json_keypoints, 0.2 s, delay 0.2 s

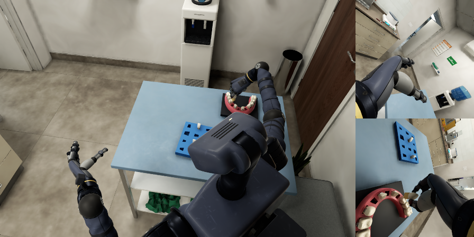R 506 -620 987, 32 -13 -94, 22 97 -7, 9, tips 15 29 124, 16 62 126, 6 45 63, -10 42 56, -22 41 51. L 511 217 1228, 58 -81 -5, -81 -58 5, 96, tips 15 12 123, 21 -106 124, 4 -106 125, -13 -107 122, -28 -104 102. Base. Camera -101 321 1997, 50 -43 -75, -64 -77 1
{"right": {"points": [467.5, -603.7, 1099.9, 502.9, -634.0, 988.4, 509.2, -605.7, 986.5], "thumb": [15.2, 29.4, 123.8], "index": [16.3, 61.6, 125.6], "middle": [6.1, 45.4, 62.9], "ring": [-10.4, 42.5, 55.8], "little": [-21.8, 41.5, 51.0]}, "left": {"points": [441.2, 314.3, 1234.4, 463.7, 182.9, 1231.1, 557.9, 250.5, 1225.4], "thumb": [15.1, 12.0, 123.1], "index": [21.1, -105.6, 124.2], "middle": [4.0, -106.2, 125.3], "ring": [-12.6, -106.9, 121.5], "little": [-28.1, -104.4, 102.2]}, "base": [0.0, 0.0, 0.000]}

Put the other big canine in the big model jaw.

{"right": {"points": [468.2, -608.9, 1091.9, 504.7, -635.4, 980.2, 508.8, -615.9, 978.7], "thumb": [17.5, 46.6, 118.7], "index": [18.7, 43.5, 119.1], "ring": [-10.6, 42.7, 55.5], "little": [-21.4, 41.5, 51.0]}, "left": {"points": [440.8, 314.7, 1234.4, 463.2, 183.4, 1231.2, 557.4, 250.8, 1225.6]}}
